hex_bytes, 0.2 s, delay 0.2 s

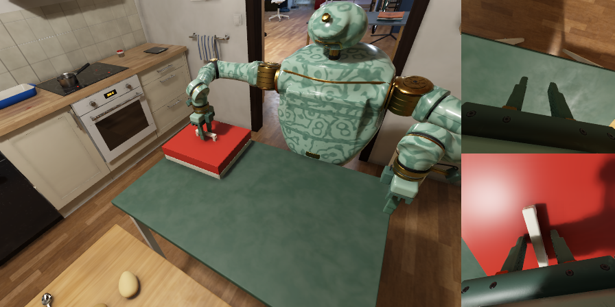R -169 584 847, -1 100 -1, 53 1 85, 43. L 384 547 390, 0 100 1, -53 0 -85, 37. Base. Camera 681, -6 64 77, 100 10 0

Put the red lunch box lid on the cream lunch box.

80480178D8008008009A9800800800800800800AAC800800800
